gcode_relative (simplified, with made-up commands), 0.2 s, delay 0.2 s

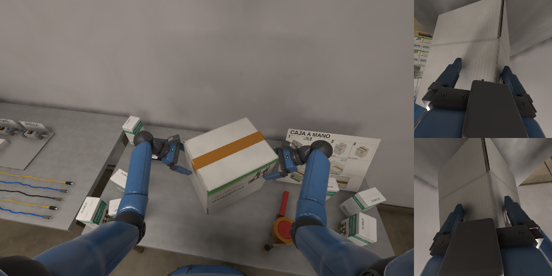R 533 -256 238, 8 73 -68, -100 7 -4, 94. L 555 78 238, -2 -74 -67, 100 -6 5, 94. Base. Head 0 52. Camera 106 -1 975, 62 0 -78, 0 -100 0

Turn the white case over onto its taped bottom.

T1 G91 G1 X16.7 Y30.9 Z26.0 A4.0 B-13.1 C2.5 S94.0
T2 G91 G1 X9.7 Y30.1 Z26.0 A-5.0 B-12.8 C-0.1 S93.4
